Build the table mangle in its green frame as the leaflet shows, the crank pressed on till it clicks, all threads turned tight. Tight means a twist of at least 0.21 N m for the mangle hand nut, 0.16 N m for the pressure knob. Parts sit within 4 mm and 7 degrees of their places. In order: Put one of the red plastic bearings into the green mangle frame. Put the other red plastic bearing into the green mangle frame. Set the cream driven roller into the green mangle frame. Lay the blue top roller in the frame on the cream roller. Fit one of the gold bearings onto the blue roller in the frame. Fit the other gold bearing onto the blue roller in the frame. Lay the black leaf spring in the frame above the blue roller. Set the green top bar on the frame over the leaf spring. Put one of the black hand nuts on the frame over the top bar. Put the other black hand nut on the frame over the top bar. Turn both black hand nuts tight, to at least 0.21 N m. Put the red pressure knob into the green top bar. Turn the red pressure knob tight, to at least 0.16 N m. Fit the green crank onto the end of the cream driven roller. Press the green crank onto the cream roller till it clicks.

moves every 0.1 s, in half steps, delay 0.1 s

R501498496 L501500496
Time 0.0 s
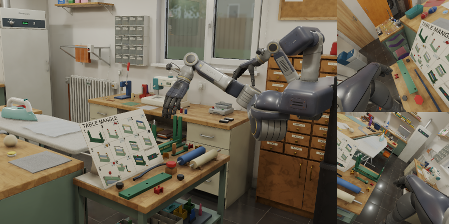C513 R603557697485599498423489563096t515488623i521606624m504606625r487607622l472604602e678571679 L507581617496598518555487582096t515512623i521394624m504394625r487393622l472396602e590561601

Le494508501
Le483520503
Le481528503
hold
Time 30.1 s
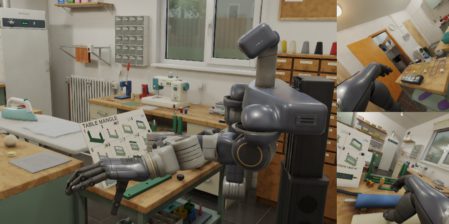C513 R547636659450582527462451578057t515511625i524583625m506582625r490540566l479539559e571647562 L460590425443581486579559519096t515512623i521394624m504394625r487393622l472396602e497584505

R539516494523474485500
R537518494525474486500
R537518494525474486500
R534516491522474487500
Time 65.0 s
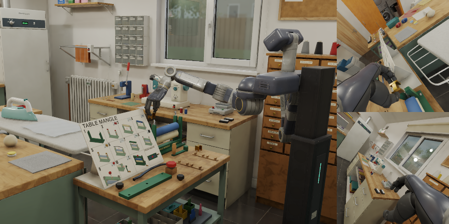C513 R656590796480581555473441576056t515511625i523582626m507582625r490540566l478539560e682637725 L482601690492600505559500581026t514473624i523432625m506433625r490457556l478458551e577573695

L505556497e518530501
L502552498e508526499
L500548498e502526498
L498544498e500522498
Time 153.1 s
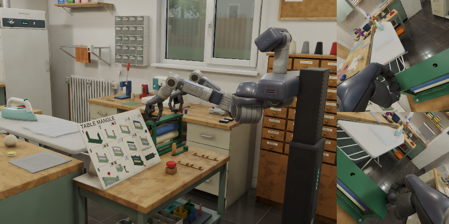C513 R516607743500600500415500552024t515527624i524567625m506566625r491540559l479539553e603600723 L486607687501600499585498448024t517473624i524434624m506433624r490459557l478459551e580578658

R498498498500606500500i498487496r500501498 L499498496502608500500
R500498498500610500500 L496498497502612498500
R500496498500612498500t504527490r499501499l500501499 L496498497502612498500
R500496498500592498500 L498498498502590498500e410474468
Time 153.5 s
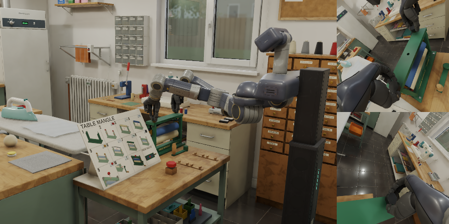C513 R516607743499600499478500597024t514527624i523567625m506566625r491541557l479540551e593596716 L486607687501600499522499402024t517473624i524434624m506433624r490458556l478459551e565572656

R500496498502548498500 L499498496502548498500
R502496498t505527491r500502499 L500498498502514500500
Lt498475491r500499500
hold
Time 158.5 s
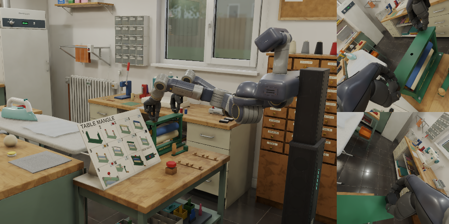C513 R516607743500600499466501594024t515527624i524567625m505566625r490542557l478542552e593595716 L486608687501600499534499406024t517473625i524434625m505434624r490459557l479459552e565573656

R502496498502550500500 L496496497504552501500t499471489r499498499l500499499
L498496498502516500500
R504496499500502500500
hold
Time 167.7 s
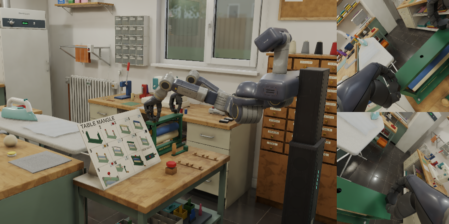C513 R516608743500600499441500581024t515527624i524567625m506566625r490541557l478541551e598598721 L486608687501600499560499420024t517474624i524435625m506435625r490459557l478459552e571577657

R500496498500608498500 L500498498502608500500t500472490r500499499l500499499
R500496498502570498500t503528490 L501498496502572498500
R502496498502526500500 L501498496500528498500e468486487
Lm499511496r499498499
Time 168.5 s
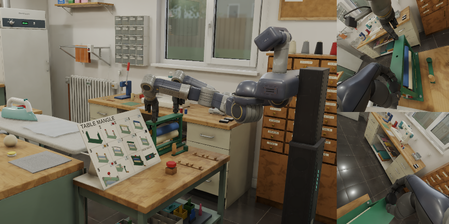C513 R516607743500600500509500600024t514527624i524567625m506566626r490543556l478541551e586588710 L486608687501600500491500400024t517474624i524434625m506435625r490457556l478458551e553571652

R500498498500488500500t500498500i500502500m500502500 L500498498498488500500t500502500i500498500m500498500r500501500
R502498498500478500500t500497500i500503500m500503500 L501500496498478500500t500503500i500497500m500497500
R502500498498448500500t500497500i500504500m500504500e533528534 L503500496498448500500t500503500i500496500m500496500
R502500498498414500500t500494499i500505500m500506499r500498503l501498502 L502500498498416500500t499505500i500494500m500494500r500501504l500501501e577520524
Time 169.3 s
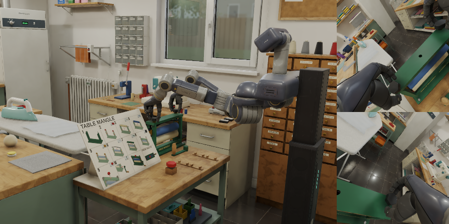C513 R516607743501600500428500570039t515519624i524573625m506574625r491540562l478539556e599598721 L486608687501600500572499430039t516480624i524426625m506427625r490460562l478460555e573577658

R500500498498398500500r500500502l501500502 L498502498498400502500r500500502l501501504e529528498
R500500498500400500500m500499500r500499503 L500500498500400502500r500500502
R500500498500398502500r500500502 L500496498500398502500
R500498498498398502500r500500502l500500502 L500498498498396500500r500500501
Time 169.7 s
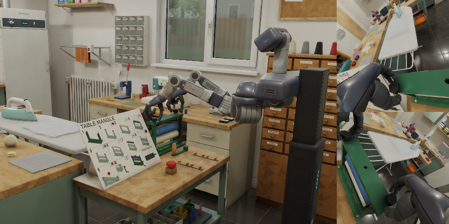C513 R516607743501600500400501502039t515519624i524573625m506574625r491540564l479539558e604598725 L486608687501600500600499498039t515480624i524426625m506427625r490460565l479461559e580583658

R501498496500426502500 L499500496500424500500
R499498494500468502500
R503498494 L501498494502494500500
L505496497
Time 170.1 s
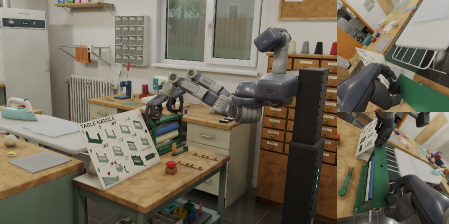C513 R515608743500600499408500460039t515519624i524573625m506574625r491540566l479539560e600589725 L485608687501600500592500540039t515480624i524426625m506427625r490460566l479461559e573582657

L502498498500500500500
hold
hold
R500500498 L501498496
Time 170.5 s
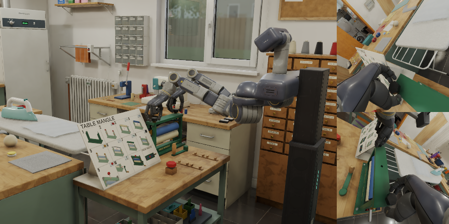C513 R516607743500600499408500460039t515519624i524573625m506573625r491540566l479539560e600589725 L485608687500600500592500540039t515480624i524426625m506427625r490460566l479461559e573582657

R500500498
hold
hold
Rt500502500i500499500m500499500 Lt500498500i500502500m500502500
Rt500510500i500491500m500491500 Lt500490500i500510500m500505500
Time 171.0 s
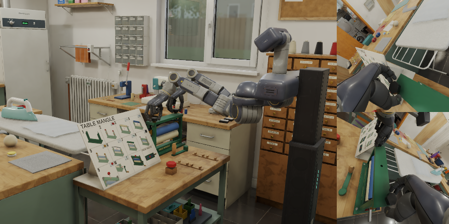C513 R516608743500600499408500460039t515519624i524573625m506573625r491540566l479539560e600589725 L486607687500600500592500540039t515480624i524426625m506427625r490460566l479461559e573582657

Rt500505499i500498500m500499500 Lt500490500i500511500m500505500
Rt500501500m500500501 Lt500495500i499506500m500505500
Rt500499500i499500500m500496500 Lt500502500m500505500
Rt500499500i500501500m500495500 Lt500497499i499503499m500501499
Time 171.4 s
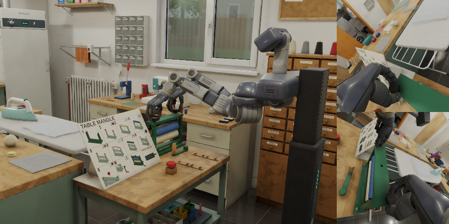C513 R516608743500600499408500460032t515524624i524570625m506571625r491540566l479539560e600589725 L486607687500600500592500540027t515475625i524434626m506432626r490460566l479461559e573582657

Rt500499500m500494500 Lt501485496i499508498m500505498r500500499l500499499
Rt500506499i500497500m500498499 Lt502475493i499511497m499508497r500500497l501500497
Rt501515497i499493499m500495498r499500497l500500498
Rt501514497l501500497 Li499511497r500500497l501500497
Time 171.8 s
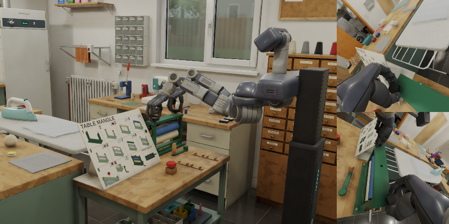C513 R516608743500600499408500460028t515525624i524569625m506566625r491540566l479539560e600589725 L486608687501600500592500540025t515474624i524435625m506433625r490460564l479461558e573582657

Rt501513497i499494498m500493497 Li498511497m500508497r500500497l500500497
R501498496502530500500t501515496i499492498m500491497r500500497l501501497 L501500496500530500500e518502503
R501498496502570498500t502518495i499491498m500490496 L501500496500572498500r500500497l500500498
R503498496500594500500t502519495r500500497l500500498e526544502 L501498496502594500500t502475492i498512496m500509497l500499498
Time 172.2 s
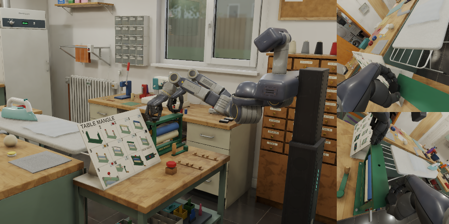C513 R516608743500600500403500475025t515527624i523567625m507566625r490540562l479539556e601592726 L486608687501600499597499525024t515474624i524435626m506434625r490460560l479461555e575582657

R501498496500600500500t502520494i499491498m499490496r500501497l500500498 L501500496502600500500t502473491i498514496m500510496r500499497
R501498496500600500500t503523493i499490497m499488495l500500498 L501500496500602500500t502471489i498515495m500511495l500499498e490490500
R499498496500600500500t504522493i499489497r500501497l500501498 L499500496500602500500
R498498498500602500500l500501498 L499500496502602500500t501472490r499499498l500499499
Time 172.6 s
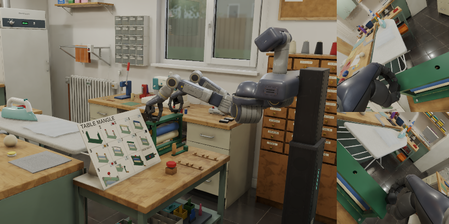C513 R516608743500600500412500547024t514527624i524567625m506566625r490541559l479540553e604599725 L486608687501600499588499453024t516473624i524435626m506434625r490459558l479460552e579581658

R498496498500606500500t505524492r500501498 L499500496502606500500m500511496l500499499e430466493
R498496498502600500500t505527491i498488497m499486495l500501499 L498498498502610498500
R500496498502562500500t507527491r500501499l500501499 L498498498502612498500r500498499l500499499
Rr500501499 L498498498502602500500e400474468
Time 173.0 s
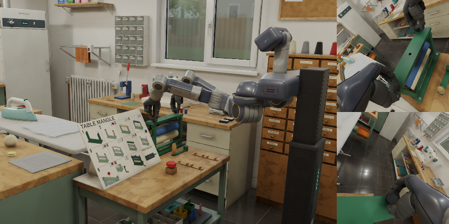C513 R516608743500600500464500593023t510527624i524566625m506566625r490542557l478541551e595596719 L486608687501600499528499404024t517473624i524435626m506434624r490458556l478459551e566575656

Rt511527490 L500498498502562500500t498473490m500509496
L501498496
Rt512527490 Lt493473491i498515495m500508497
hold
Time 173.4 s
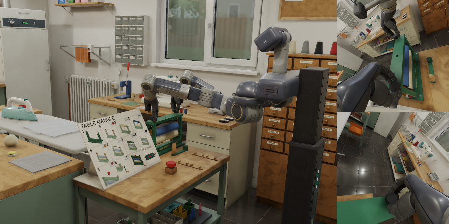C513 R516608743500600500467500594023t510527624i525565625m506565625r490542556l478542551e594595717 L486608687500600500492500400024t521473624i524434626m506435624r490457556l478458550e553572652

Rt509519495i498492498m500491497 Lt494481494i499512497m500506498
Rt502506499i499498499m500497499 L500498498500500500500t499494499i500504499m500502499
R498498500500496500500t499499500i500501500m500501500 L500500498500496500500t501501500i500499500m500499500
R498498498498488500500t500498500i500502500m500502500 L500500498500490500500t500502500i499498500m500498500
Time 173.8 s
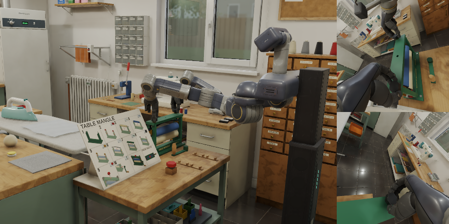C513 R516608743500600500467499594025t510526624i524566625m506565625r490542556l478542551e594595718 L485608687500600500493500400025t521474625i524433626m506434625r490457556l478458550e553572652

R500498498498472500500t500498500i500504500m500504500 L502500498498476500500t499503500i499497500m500497500
R500498498500438500500t501497500i500505500m500505500r500500501e534514528 L502500498498446500500t499504500i500495500m500496500
R502500498500408500500t503494500i500506500m500507500r500498503l500499501 L502500498500420500500t497506499i500494499m500494500r500501502l500501501e571514523
R506500499500396500500t505495500m500505500r500498506l501498505 L506498499500408500500t496504499m500496500r500502506l501502505
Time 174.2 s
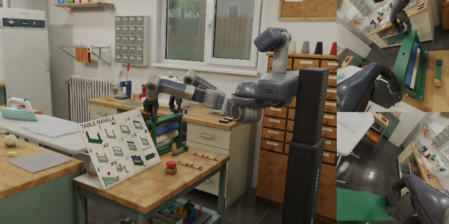C513 R515608743500600500437500578033t510522624i524570625m506570625r490542556l478542551e598597721 L485608687501600500523499403033t521478625i524429626m506430625r490457556l478458550e559574654

R504498499500394500500t504498500i499502500r500499504l501499504 L504496499500406500500t496502500i500498500r500502504l501503505
R502498498498392500500r500500503l501498504 L500498498498406502500t497500500r500502506l501501506
R500500498498392500500t501501500r500500502l501498503 L498500498498416502500r500501505e544524503
R500498498500396502500 L500498498500450502500m500499500r500501505l500500503
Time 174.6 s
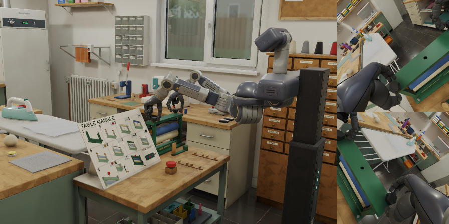C513 R516608743501600500400501510040t514519624i524574625m506574625r490541561l479539556e605598726 L486608687501600499580499440039t516481624i524426626m506427625r490459562l479461557e575579658

R501498496500404502500m501500500r500500502l500500502 L502498498502482500500t499500500r500500502
R501498496500438502500r500500502 Lr500500501l500500501
Lr500500501
R503498496r500500502l500501501 Ll501500501
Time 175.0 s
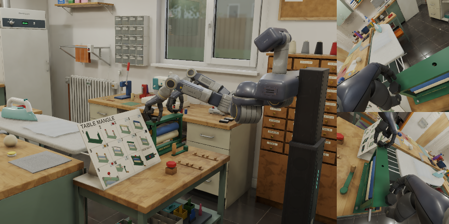C513 R516608743500600500411500455040t514519624i523574625m507574625r490540564l479538558e600588726 L485608687501600500588500452040t515480624i524426626m506426625r490460565l478461559e579581658

hold
R503498496500500500500l500500501
hold
hold
L501498496
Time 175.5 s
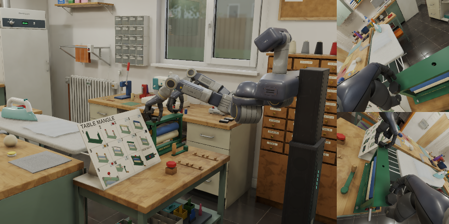C513 R516608743500600500411500455040t514519624i523574625m507574625r490540566l478539559e600587726 L486608687501600500588499452040t515481624i524426626m506426625r490460566l479461560e579581658

L501498496
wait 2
R500500498t501507500i500493500m500492500 Lt500493500i500506499m500507500
Rt501502500i500499500m500499500 Lt500489500m500511500
Rt501511498i500495499m499495498r500500499l501501499 Li500506499
Rt500503500i500495500m500494500r500500501l501500500 Lt500502500i500504500m500504500
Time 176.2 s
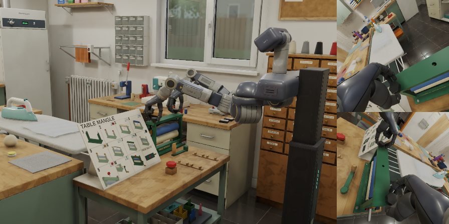C513 R516608743500600500411500455032t515523624i524570625m507570626r490540566l478539559e600587726 L486608687501600500588499452030t515476624i524430625m506432625r490460566l479461560e579581658

Rt500499500i500496500m500495500 Lm500499500
R501498496i500501501m500501501r500500501l500500501 Li500503501
Rt501511498i499497499m500498498r500500498l500500499 Lt500495499i499500500m500503499
Rt502522494i499492497m499492496r500500497l500500497 Lt501483496i499505498m500508497r500500498l500500498
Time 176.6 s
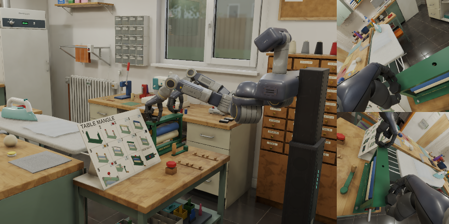C513 R515608743500600500411500455029t515523624i524568625m506567625r490540566l479539559e599587726 L485608687501600500588499452030t515478624i524434625m506433626r490460566l479461560e579581658

Rt502529491i499486496m499487495 Lt502477494i499508497m500511496r500500497
Rt502526491r500500497l501500497 Li499509497l501500497
R501498496500514500500i498486496r500500497l501501497 L501498496500516500500r500500497
R501498496500544500500t503523492i498487496m500490496 L501498496500548500500m499511496r500500497l501500497
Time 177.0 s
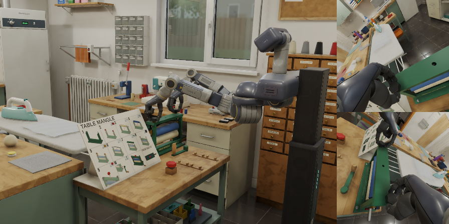C513 R516608744500600500411500455024t515527624i524567625m505566624r491540563l479539557e600587726 L486608687501600500588499452025t515475624i524434625m507434625r490460564l479461557e579581658

R501498496500568500500t503519494i498490497m500492497r499500497l500500498 L500498498500574500500i499509498r500500497
R501498496502576500500t505522493i498489497m500491497l500500498 L502498498500582500500t500477493i499512497m499511496r500500497l500500498e440470495
R500498498502576500500t508525492i497489497m500489496r500500497l500500498 L502498498502584500500t497475492i498514496m500511495r500500497l500500498
R500498500500576500500t511526491i497489496m500488495r500501497l500501498 L502498500502584498500t495475491i498515495l500500498
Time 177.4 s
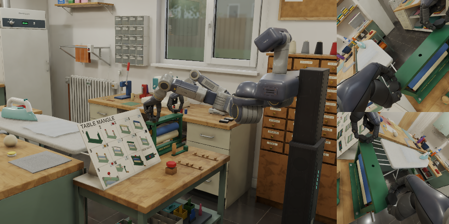C513 R516608743500600500400500496023t510527623i525565625m506566624r490540560l479539554e604596726 L485608687500600499557499418023t520473624i524433625m505437625r490460560l479461554e571577657

R500496502500564500500e499504496 L504498501500570498500t493476491r500499498l500499498
R500496502502536500500t513526491l500501499 L504498499500538500500
Lt491476491m501509496r499499499
R504498501500502500500t515528491m499489496r500501499l500501499
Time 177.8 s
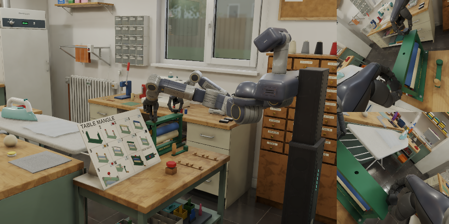C513 R515608743500600500407500537023t508527623i524564624m506566624r490541557l479541552e605599725 L485608687501600499514499401022t523472624i523432625m505438624r491460558l479460552e559573654

R502498498 Lt489476491r499499499l500499499
Rt508516496i499493498m500495498 Lt493486496i499509498m501505498r500499499
Rt499501500i500498500m501501500r500499501l500499501 Lt499499500i500501500m500501500r501500500l500501500
Rt498498500i500501500m501502500 Lt500501500i500499500m500499500l500501501
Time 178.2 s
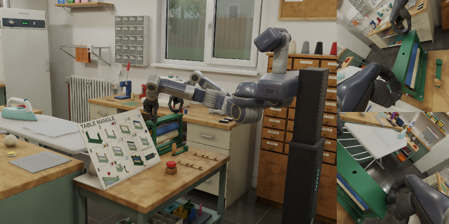C513 R516608743500600500407500538023t510527624i524566624m506565624r490542556l478541551e605599726 L485608687500600500514499401023t522473624i523432625m505438624r490459557l478459551e559573654

R501498496t499497500i499502500m500503500 L506498499t500502500i500497500m500497500
Rt500497500i500503500m500504500 Lt499503500i500496500m500496500
Rt502493500i500506500m500507500r500500502l501500501 Lt498506500i500494500m500491500r500501502l501500501
Rt504494501m500506501 Lt495506500i500497500m501491500r499501504l501501502
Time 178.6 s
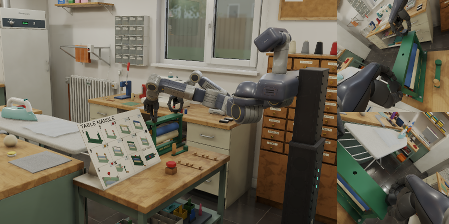C513 R516608743500600500407500538030t509523624i524568625m506569624r490541557l478540552e605599725 L486607687501600500513500401030t523476624i523428625m504433625r491459557l478460552e559573654

Rt505497501i500504501r500501504l501499505 Lt494504500l501501505
Rr500500504l500499504 Lt495501500m501497500
Rt503501500 Lt497500500m501500500r500499504
R502492498i500501500r500500502l500500502 L501492496l500500502
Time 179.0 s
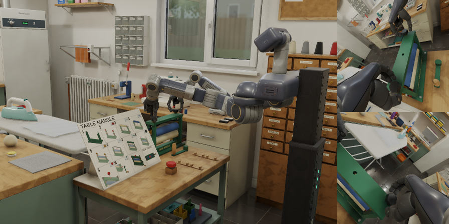C513 R516608743500600500407500538040t514519625i524574626m506574625r490541562l479539556e605599725 L486608687501600499513499401040t517481624i523426625m506425625r490460562l479461557e559573654

R502478498r500500502 L500480498t499500500r500499503l500500502
R502466498l500500502 L502466498r500500502
R501456496r500500502l500500502 L503456496l500500501e492472497
R501462496 L501460496l500500501
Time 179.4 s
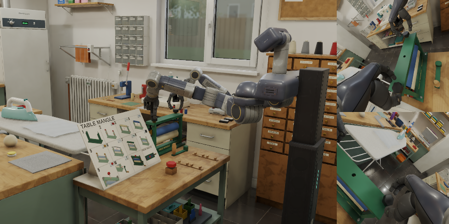C513 R516603743500600500407500538040t515519624i524574625m506574625r490541564l478539558e604596726 L486603687501600499513499401040t516481624i523426625m506426625r490460565l479461559e558571654

R501478496r500500502
L500496498
hold
hold
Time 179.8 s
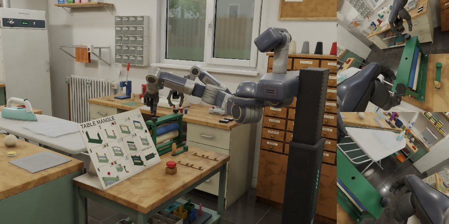C513 R516599743500600500407500538040t515519624i524574625m506574625r490541566l478539559e603593726 L485599687501600499513499401040t516481624i523426625m506426625r490460566l479461560e558568654

R537494508505506507500 L512492478511492508500t499507500i500492500m500492500
R576490516510514512500 L521486455522484518500
R600488522512518516500 L527484443525482522500
R606488523514520516500 L527490442523480520500e559516513
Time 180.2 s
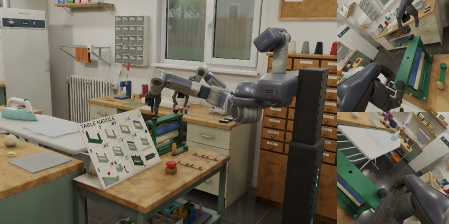C513 R525598746494600505410493544040t515519624i524574625m506574625r490541566l478539559e609598728 L487597682492599510520511403052t515486624i523419625m506419625r490460566l479461560e564570656

R605490525514520516500e580550508 L529512430516474513500e555520509
R603490524514520516500 L531534418510470504500
R603490524514520514500 L530548414502468498500
R606490523514522514500 L529556416499468494500e533530499
